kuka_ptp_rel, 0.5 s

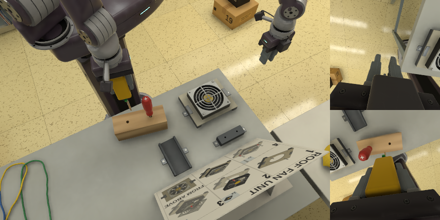R joints -14 -9 49 125 4 15 -140, 264 -133 263, 0 2 -100, -50 -87 -1, 46. L joints 22 45 35 70 1 29 -40, 470 353 142, 1 0 -100, -30 -95 0, 20. Torso joints 918. Base. Camera 642 -280 821, -36 29 -88, 69 72 -5

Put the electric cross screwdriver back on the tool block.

R: PTP_REL {A1 6.44, A2 3.25, A3 3.53, A4 -2.28, A5 0.63, A6 -4.47, A7 -7.08}
R: GRIP(36.0)
L: PTP_REL {A1 0.03, A2 -0.01, A3 0.01, A4 0.01, A5 0.02, A6 -0.01, A7 -0.05}
